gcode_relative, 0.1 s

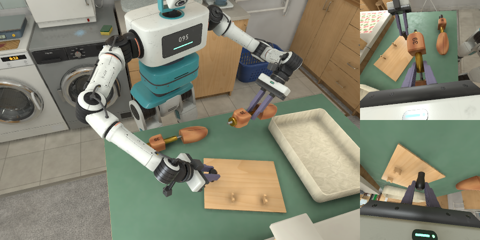R 566 -172 900, 9 73 -68, -99 12 -1, 30. L 485 101 981, 1 -69 -73, -100 3 -5, 24. Base. Camera 851 -545 1687, -54 41 -74, 60 80 0

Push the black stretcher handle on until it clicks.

T1 G91 G1 X-2.4 Y1.8 Z9.5 A-1.0 B-3.8 C3.8 S0.0
T2 G91 G1 X0.0 Y0.0 Z0.0 A0.0 B0.0 C0.0 S0.4
